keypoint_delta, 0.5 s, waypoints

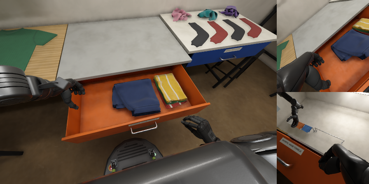R 254 522 143, -58 54 61, -28 -84 47, 0, tips 14 39 124, 21 49 125, 4 51 125, -12 51 122, -27 53 110. L -243 389 200, 13 98 -14, 5 -14 -99, 61, tips 15 -9 124, 21 -85 125, 4 -85 125, -12 -85 121, -28 -87 109. Base. Head -14 52. Camera 653, 2 85 53, 100 -3 0

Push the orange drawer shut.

R488524528507499506509498507t500504499i501501500m500501501r500501500 L500500500500500504500499495t500500500m500500500l500500500 B500500500
